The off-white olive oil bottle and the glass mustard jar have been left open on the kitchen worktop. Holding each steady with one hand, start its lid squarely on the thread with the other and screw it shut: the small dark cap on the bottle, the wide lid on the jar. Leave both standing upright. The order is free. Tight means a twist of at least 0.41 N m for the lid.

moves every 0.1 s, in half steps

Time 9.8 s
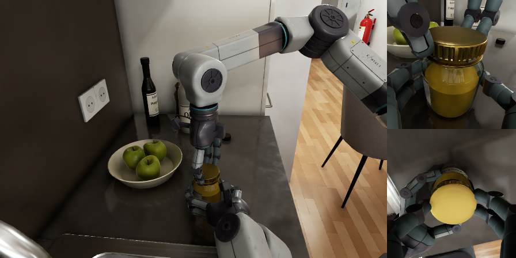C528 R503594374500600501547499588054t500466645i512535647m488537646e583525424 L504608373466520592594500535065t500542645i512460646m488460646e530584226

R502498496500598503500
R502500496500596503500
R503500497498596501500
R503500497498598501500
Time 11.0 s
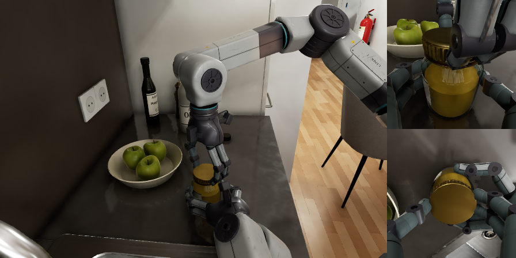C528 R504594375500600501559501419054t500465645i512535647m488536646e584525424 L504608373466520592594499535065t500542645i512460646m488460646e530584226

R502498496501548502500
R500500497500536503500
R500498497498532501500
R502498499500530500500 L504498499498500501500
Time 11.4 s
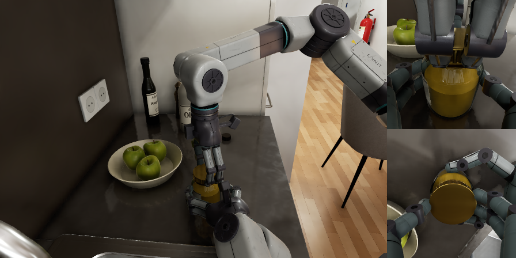C528 R504594375500600501533501406054t500465645i512535647m488537646e584525424 L504608373466520592594499535065t500541645i512459647m488460647e530584226

R500500497500530500500
R502498496500526500500
R500498497500520500500
R500500497501514502500
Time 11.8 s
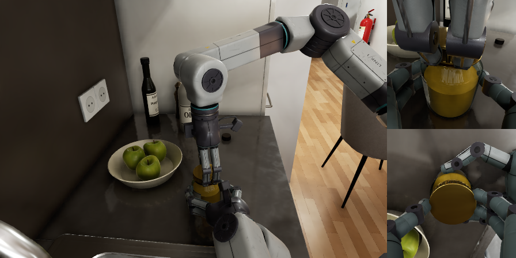C528 R504594375500600500517500401054t500465645i512535647m488537646e584525424 L504608373467520592594499534065t500541645i512459647m488459647e530583226

R500500497501512502500
R500498497500512500500 Lm500530493
R500498497500512500500
R502498499500500500500 L502498499500500500500
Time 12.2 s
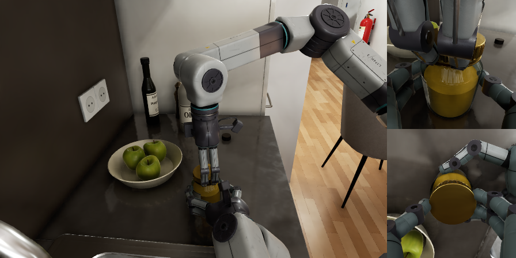C528 R504594375500600500510501400054t500465645i512535647m488537646e584525424 L504608373467520592594499534065t500541645i512459647m488459647e530583226

hold
hold
hold
hold
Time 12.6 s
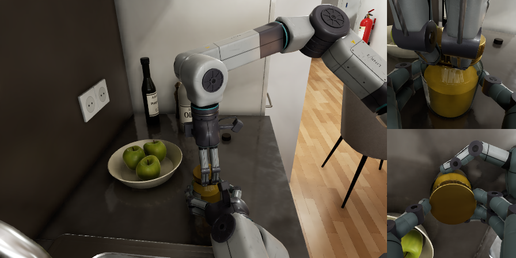C528 R504594375500600500512500401054t500465645i512535647m488537646e584525425 L504608373468520593594499533065t500541645i512459647m488459647e530582226

R502496496t500528492i500478495m500476495 Lt500472494i500526495m500526495
Rt500512498i500490499m500490499e489514502 Lt500488499i500511499m500511499
R500494497t500499500i500501500m500500501 Lt500501500i500499500m500499500
R502494499m500501500e486518505 Lt500501500m500499500
R502492499t500499500i500502500m500502500e487518506 Lt500501500i500498500m500498500
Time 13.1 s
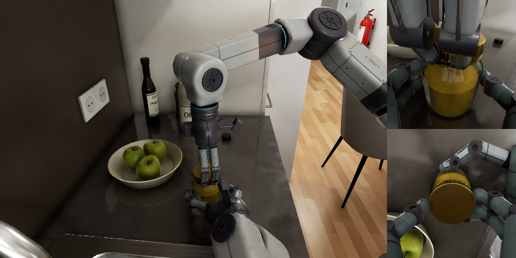C528 R504594375500600501512501401058t500462645i512536647m488538647e583527426 L504608373468520592594499533069t500543645i512457647m488458647e530582226

R503492497t500499500i500502500m500502500e487518506 L503496495t500501500i500498500m500498500
R503482497t500496500i500504500m500504500e489514502 L507496483500496500500t500504500i500496500m500496500
R503472500501496502500t500490500i500510500m500510500e494510502 L513494467500494503500t500511500i500491500m500491500
R507462517503484503500t500482500i500514500m500514500e503512513 L523492445t500518500i500486500m500486500
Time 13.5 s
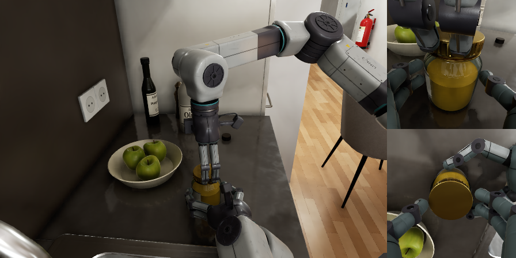C528 R504591375500600501512501401067t500458645i512541647m488542647e583529427 L505608370465520592593500535078t500548645i512453647m488453647e531584223

R512458540507470508500t500485500i500514500m500514500e518508524 L532488427i500487499m500487499
R519464574512448511500t500491500m500508500e538508541 L539486418t500508500m500491499
R525474598520430514500e553514552 L545488421
R525484614530418513500 L538490437i500498500m500498500
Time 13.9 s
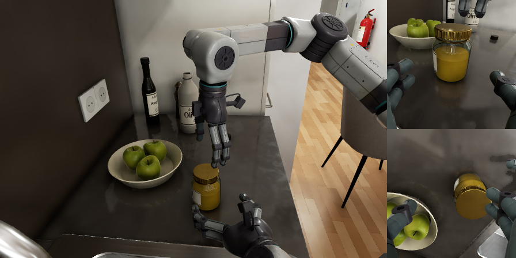C528 R507584388491599507543510411094t500444645i512554647m488554647e591531436 L512605355464520591593500536104t500562645i512441646m488441646e537584208

R523488623537410512500 L530494452
R518490623545410509500 L516494473
R512492617549414505500
R507494614555416499500 L503498497
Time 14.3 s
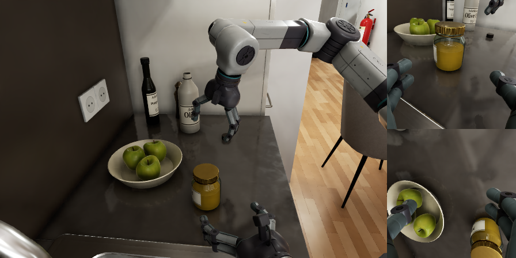C528 R510583414474593525585534459094t500444645i512554647m488554647e606536446 L516605348464520591593500536105t500562645i512440646m488440646e541583201

R503494612557420495500
R498496613562420488500
R496496610563426484500
R492498606564432479500
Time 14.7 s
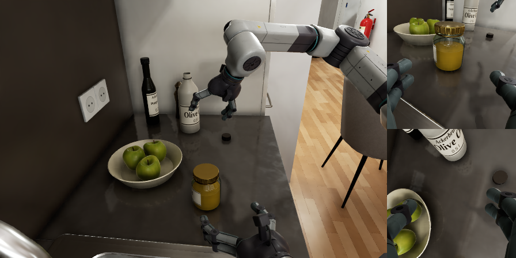C528 R510582438461581544592531525094t500444645i512554647m488554647e617542452 L516605348465520591593500536105t500562645i512440646m488440646e541583201

R491496596558440475500e522528516
R491496575547454478500
R494498551534468484500
R499496523519484491500
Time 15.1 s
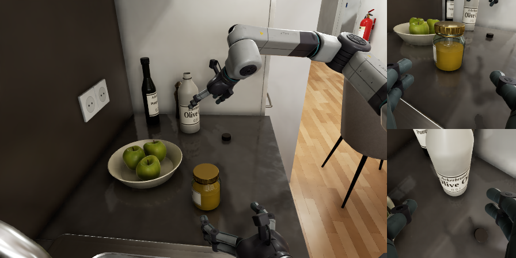C528 R508582453456572554581505558094t500444645i512554647m488554647e622547455 L516605348465520591593500536105t500562645i512440646m488440647e541583201

hold
R502494499
hold
R500498500t500503500i500498500m500498500
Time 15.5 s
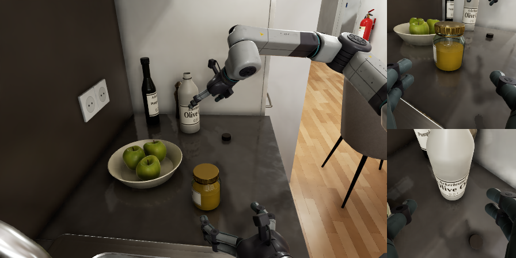C528 R507582456456570556578500562094t500444645i512554647m488554647e622547455 L516605348465520591593500536105t500562645i512440646m488440646e541583201

R494502508t500506500i500499500m500499500
R486508520t500510500i500496500m500496500
R474512537t500500501i500501500m500501500
R464516547t500503500i500496500m500496500
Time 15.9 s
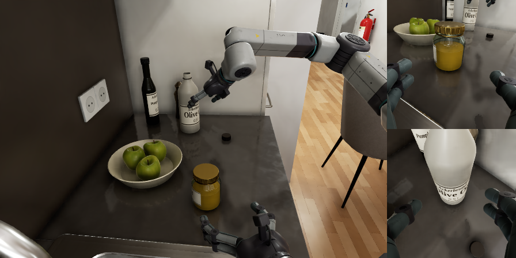C528 R504584460456570556578500562085t500451646i512552647m488552647e621547455 L516605348465520591593500536105t500562645i512440646m488440647e541583201

R460514554t500495500i500501500m500501500
R461508550t500503500i500496500m500496500
R469500541t500499500i500499500m500499500
R477498528t500504500i500496500m500496500
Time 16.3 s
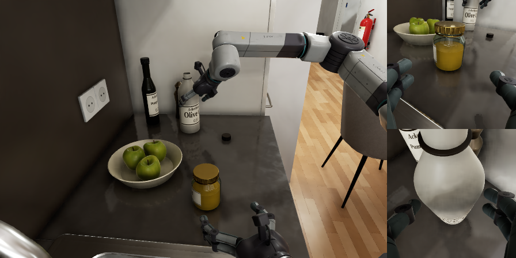C528 R496587471456570556579500562084t500450646i512550647m488550647e616545454 L516605348465520591593500536105t500562645i512440646m488440646e541583201

R486496518i500496500m500496500
R495496507i500496500
R500496500t500502500i500496500m500496500
Rt500502500i500496500m500496500
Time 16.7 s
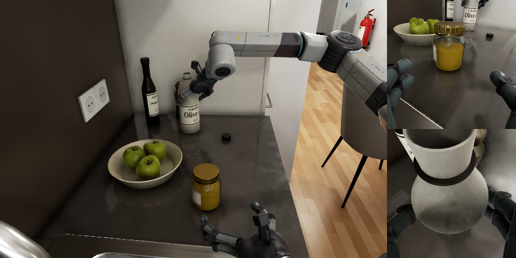C528 R494587473456570556578500562076t500453646i512545647m488545647e614545453 L516605348465520591593500536105t500562645i512440646m488440646e541583201

Rt500502500i500496500m500496500
Rt500502500i500495500m500495500
R503494497t500503500i500495500m500495500
R503490497t500499500i500500499m500495500
R503482495500498500500t500507499i500495499m500495499
R506472489500494500500t500520497i500485498m500486498
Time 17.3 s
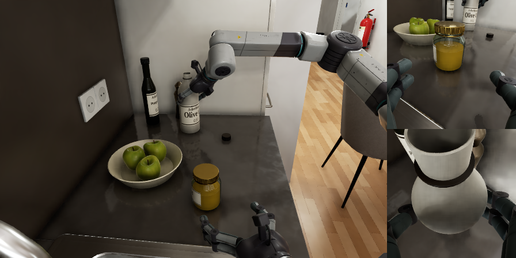C528 R494586473456570556578500562071t500454646i512542646m488541647e614545453 L516605348465520591593500536105t500562645i512440646m488440647e541583201

R519464473500484500500t500533493i500475496m500477496
R531456454501472502500t500534492i500474495m500475495e537528518
R551452431501458502500t500535491i500471494m500472494
R564460415500446500500
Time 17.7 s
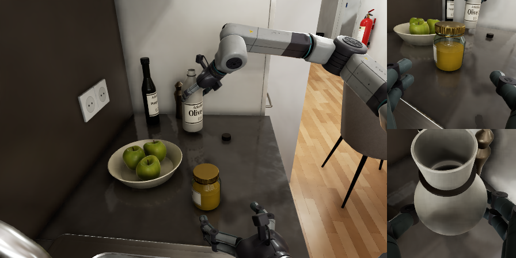C528 R498581467448570550569499572067t500457645i512541646m488541647e623551456 L516605348465520591593500536105t500562645i512440646m488440647e541583201

R568468405500436500500m500471494
R569478402500432500500
R567486401500430500500
R569492400499430498500
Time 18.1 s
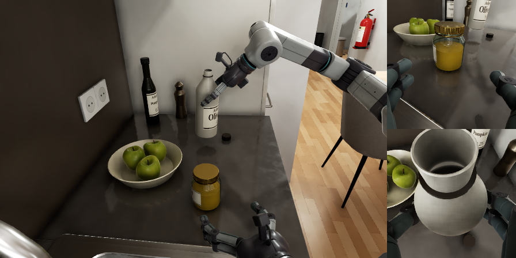C528 R512576445431570519525499597067t500457645i512541646m488540647e636570460 L516605348465520591593500536105t500562645i512440646m488440647e541583201

R566496405499432498500
R562500411500436500500
R558504417500440500500
R552506425500444500500
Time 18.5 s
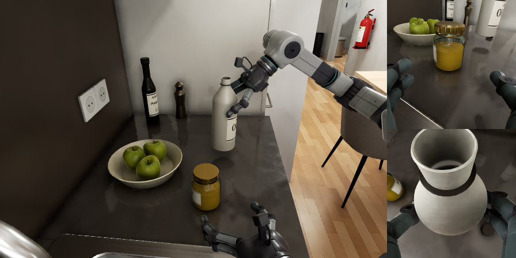C528 R524577426430570487481499598067t500457645i512541646m488540647e640586460 L516605348465520591593500536105t500562645i512440646m488440647e541583201

R544508438499452498500
R536512447499460498500e511518498
R527514461499470498500
R520518472499478498500
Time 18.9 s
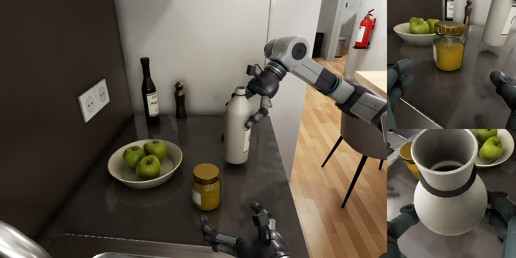C528 R531580415437570468454499589067t500457645i512541646m488540647e642591459 L516605348465520591593500536105t500562645i512440646m488440647e541583201

R512516484498488501500
R508520491
R506516495500498500500
R505514496
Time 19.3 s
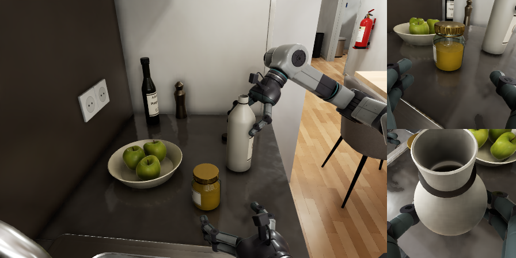C528 R532585413438570464449500586067t500457645i512541646m488540647e644595458 L516605348465520591593500536105t500562645i512440646m488440647e541583201

R504508499
R503510500
hold
hold
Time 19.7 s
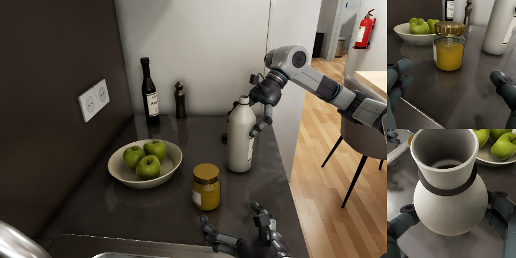C528 R533585413438569463448499586067t500457645i512541646m488541647e644596458 L516605348465520591593500536105t500562645i512440646m488440647e541583201

R502512499t500518497i500485498m500485498 Lt500494500i500505500m500505500
Rt500501500i500500501m500500501 Lt500491501i500506501m500506501
R502510499t500499500i500501500m500501500 Lt500497500i500502500m500502500
R503508500t500499500i500501500m500502500 Lt500497501i500504501m500504501
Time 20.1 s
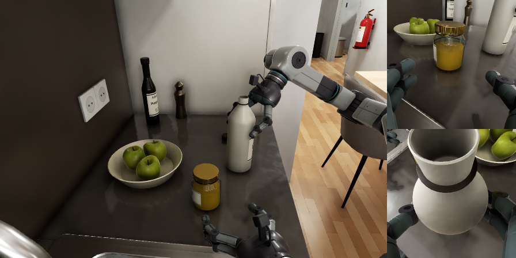C528 R532586413438570463448499586071t500455645i512543647m488542647e644596458 L516605348465520591593500536094t500555646i512444647m488444647e541583201

R503500500t500499500i500501500m500502500 Lt500488501i500511501m500511501
R507492499t500498500i500502500m500503500 L504494499t500501500i500501500m500500499
R515484502501500502500t500492500i500508500m500508500 L516486510t500494500i500506500m500506500
R528478510t500487500i500515499m500513499 L531476526497500500500t500506499i500495499m500495499
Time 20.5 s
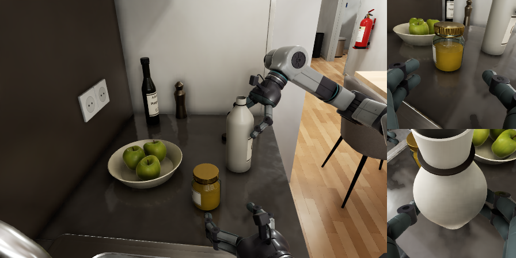C528 R533586414439570464448499586077t500452645i512546647m488545647e644597457 L517604349465520591593500536086t500552646i512449647m488449647e541583202

R542484527503500500500t500490501i500513500m500512500 L549462553494504500500t500504499e465478554
R548494543507498496500t500507501i500496500m500496500 L560450575493506498500e457466578
R532510560518492484500t500517500i500488500m500488500 L565446592495508497500e452462600
R504522574530486474500m500489500 L564446603495508497500e456460616
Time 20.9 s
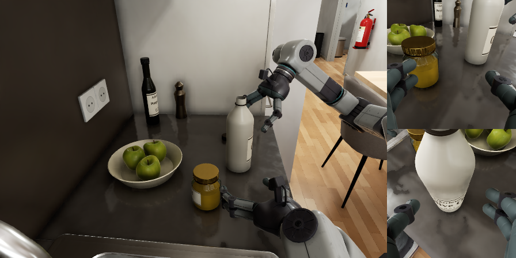C528 R541585422442574466447496585081t500452646i512550647m488548647e646601456 L528596363468524592595501533093t500555645i512446647m488446647e533578216

R467538587544478459500i500489500m500489500 L556456606493508498500
R443544593549472449500t500501500i500488500m500488500 L543460595493506498500
R437546592547470445500t500501500i500488500 L531472571496506498500
R441542587543470449500t500503500i500495500m500495500 L520480547
